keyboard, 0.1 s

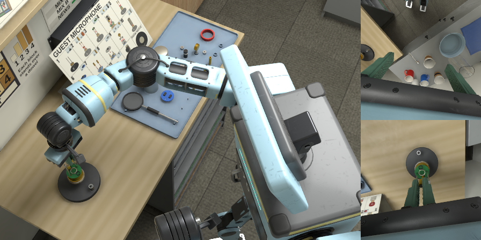R -336 1241 561, 0 100 1, -50 1 -87, 8. L -2 1010 222, 0 100 0, 24 0 -97, 110. Base. Camera 1464, 1 87 49, 100 -1 0

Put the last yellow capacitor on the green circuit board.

R> f12 w1 x8
